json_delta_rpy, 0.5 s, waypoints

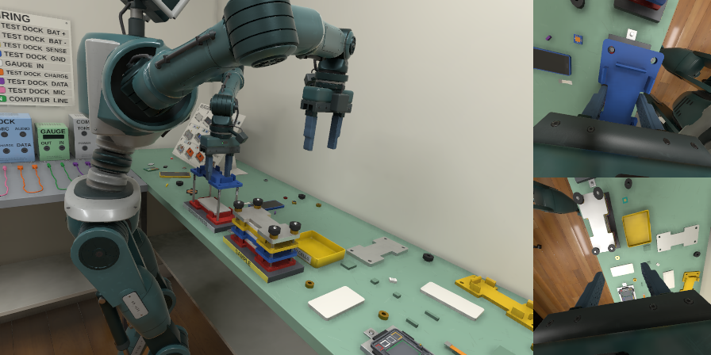R 401 -309 1132, 0 1 -100, 97 25 0, 65. L 258 4 959, 0 -1 -100, -97 -26 0, 52. Base. Camera -4 -953 1269, 39 88 -29, 92 -37 11

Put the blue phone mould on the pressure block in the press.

{"right": {"position": {"x": 0.0, "y": -0.1, "z": 0.0}}, "left": {"position": {"x": -0.4, "y": -0.1, "z": -13.0}, "grip": 0.38}}
